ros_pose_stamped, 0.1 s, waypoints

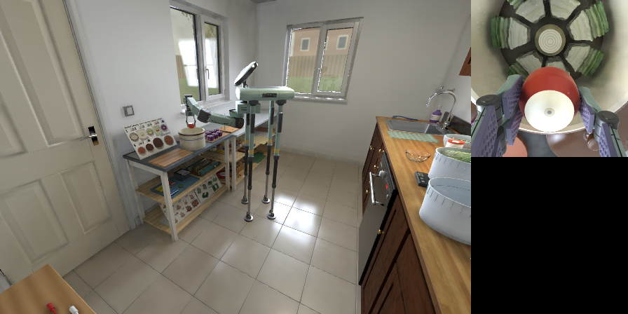R 655 -107 979, 0 0 -100, 99 15 0, 55. Base. Camera 383 1782 1467, -7 -91 -41, -100 8 -1
pose: {position: {x: 0.6548, y: -0.1070, z: 0.9792}, orientation: {x: 0.652, y: 0.758, z: -0.001, w: 0.001}}
gripper: {position: 0.0548}
base: {forward: 0.0000, left: 0.0000, turn_left: 0.000}

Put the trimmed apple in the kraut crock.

pose: {position: {x: 0.6511, y: -0.0757, z: 0.9415}, orientation: {x: 0.652, y: 0.758, z: -0.001, w: 0.000}}
gripper: {position: 0.0431}
base: {forward: -0.0003, left: -0.0004, turn_left: 0.000}
